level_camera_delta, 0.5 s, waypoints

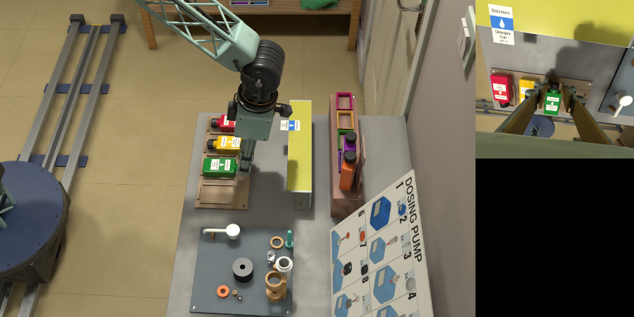R -57 1157 865, -17 99 2, -8 0 -100, 38. Camera 1204, -5 80 60, 100 6 0

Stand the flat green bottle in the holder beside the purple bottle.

R498516500500500500483
